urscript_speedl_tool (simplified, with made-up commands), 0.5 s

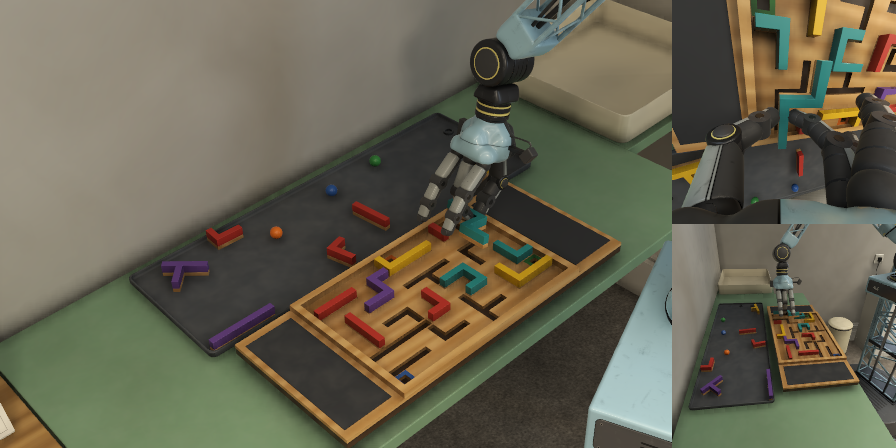R 171 1135 1489, -18 96 -21, -73 -27 -63, 9, tips 0 -17 176, 30 101 173, 0 15 178, -30 100 173. Base. Camera 1231, -4 61 79, 100 7 0

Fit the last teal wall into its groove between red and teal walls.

speedl(in_tool([-0.001, -0.007, 0.026, -0.02, 0.03, 0.01]), a=5)
rq_move(255)
set_thumb([0.000, 0.000, 0.000])
set_index([0.000, 0.000, 0.000])
set_middle([0.000, 0.000, 0.000])
set_ring([0.000, 0.000, 0.000])
set_base([0.000, 0.000, 0.000])
